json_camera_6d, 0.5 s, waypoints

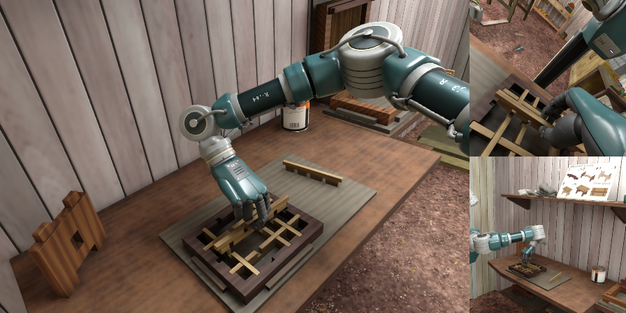R 39 128 645, 12 86 49, 66 30 -69, 5, tips 15 37 124, 24 57 126, 6 57 126, -10 43 56, -22 42 51. Base. Camera 544, -9 -83 -55
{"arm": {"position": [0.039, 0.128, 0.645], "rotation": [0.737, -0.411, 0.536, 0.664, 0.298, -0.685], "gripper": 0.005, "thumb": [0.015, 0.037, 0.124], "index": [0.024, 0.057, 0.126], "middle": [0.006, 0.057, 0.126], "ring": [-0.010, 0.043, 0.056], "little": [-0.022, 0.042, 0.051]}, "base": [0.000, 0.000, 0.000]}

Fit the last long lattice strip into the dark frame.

{"arm": {"position": [0.038, 0.136, 0.650], "rotation": [0.731, -0.412, 0.544, 0.670, 0.283, -0.686], "gripper": 0.000, "thumb": [0.016, 0.051, 0.119], "index": [0.022, 0.051, 0.123], "middle": [0.006, 0.050, 0.123], "ring": [-0.010, 0.043, 0.056], "little": [-0.022, 0.042, 0.051]}, "base": [0.000, 0.000, 0.000]}
